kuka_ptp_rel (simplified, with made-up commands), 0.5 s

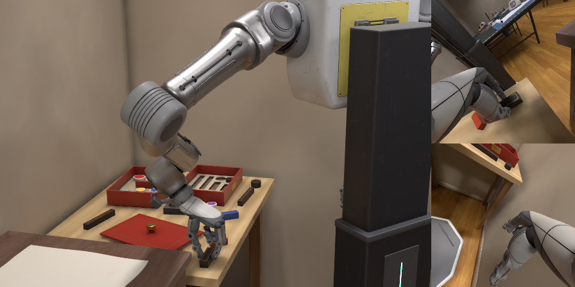R joints -38 26 -30 122 -1 -48 9, 223 -245 766, -12 -6 -99, 93 35 -13, 104, tips 9 -10 133, 25 112 135, 7 113 135, -11 113 131. L joints -32 68 -26 128 77 -70 -110, 95 390 822, -2 -2 -100, 68 73 -3, 10, tips 15 -31 134, 17 -65 136, 7 -47 80, -11 -43 71. Torso joints 883. Base. Camera -1106 1040 1519, 83 -47 -29, -50 -87 -2

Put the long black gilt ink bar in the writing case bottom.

L: PTP_REL {A1 0.59, A2 2.52, A3 2.03, A4 4.67, A5 2.10, A6 -1.16, A7 4.01}
L: GRIP(0.0)
L: SET_thumb({thumb_x -0.1, thumb_y -5.6, thumb_z -1.0})
L: SET_index({index_x 0.9, index_y 4.2, index_z -1.0})
L: SET_middle({middle_x 0.0, middle_y -0.2, middle_z -5.1})
L: SET_ring({ring_x 0.0, ring_y 0.3, ring_z -4.7})
